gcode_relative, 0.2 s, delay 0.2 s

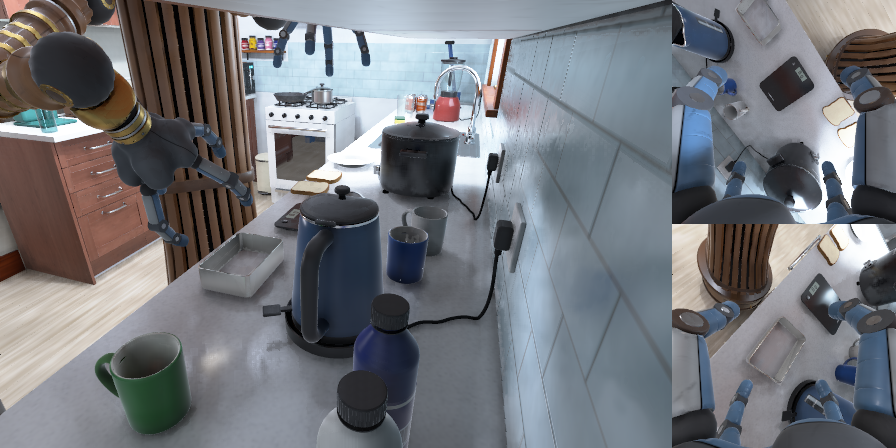R 672 -102 190, -46 46 -76, 71 71 1, 164, tips 0 -92 179, 92 0 179, 0 91 179, -91 0 179. L 442 244 402, 23 -13 -96, -60 -80 -3, 195, tips 0 110 179, 110 0 179, 0 -110 179, -110 0 179. Camera 1360 -172 434, -81 41 -43, 45 90 1

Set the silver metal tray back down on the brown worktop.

T1 G91 G1 X0.3 Y0.2 Z-0.1 A0.0 B0.0 C0.0 S164.4
T2 G91 G1 X-0.1 Y0.3 Z-0.4
